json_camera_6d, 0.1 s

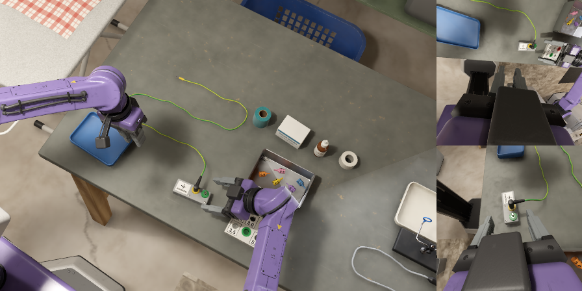R -13 131 1449, -77 -6 63, 38 -84 38, 72. L -200 -18 1304, 17 48 86, 88 32 -35, 22. Camera 2257, 9 -38 -92
{"right": {"position": [-0.013, 0.131, 1.449], "rotation": [-0.513, -0.533, -0.673, 0.376, -0.844, 0.382], "gripper": 0.072}, "left": {"position": [-0.200, -0.018, 1.304], "rotation": [0.439, -0.818, 0.371, 0.883, 0.317, -0.346], "gripper": 0.022}}

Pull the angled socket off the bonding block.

{"right": {"position": [-0.031, 0.132, 1.470], "rotation": [-0.512, -0.534, -0.672, 0.377, -0.843, 0.383], "gripper": 0.072}, "left": {"position": [-0.190, -0.012, 1.310], "rotation": [0.431, -0.823, 0.371, 0.883, 0.299, -0.361], "gripper": 0.022}}
